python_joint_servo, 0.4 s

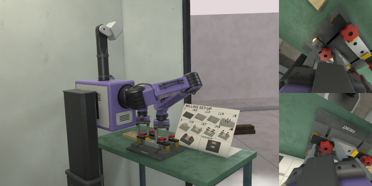R joints 107 34 54 120 -70 -71 -113, 391 -104 103, 0 0 -100, -55 83 1, 56. L joints 100 29 61 116 -70 -77 140, 391 67 102, 0 0 -100, 55 -84 0, 56. Torso joints 823. Base. Camera -784 -1189 613, 67 73 -13, 73 -68 -4
right.servo_j([1.868, 0.592, 0.945, 2.087, -1.222, -1.239, -1.969])
right.gripper.move(0.056)
left.servo_j([1.754, 0.510, 1.073, 2.025, -1.226, -1.345, 2.440])
left.gripper.move(0.056)
torso.move(0.823)
base.move(0.000, 0.000, 0.000)

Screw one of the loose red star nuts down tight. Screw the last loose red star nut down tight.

right.servo_j([1.820, 0.614, 0.987, 2.084, -1.240, -1.282, -2.421])
right.gripper.move(0.016)
left.servo_j([1.786, 0.490, 1.037, 2.021, -1.216, -1.303, 2.902])
left.gripper.move(0.016)
torso.move(0.825)
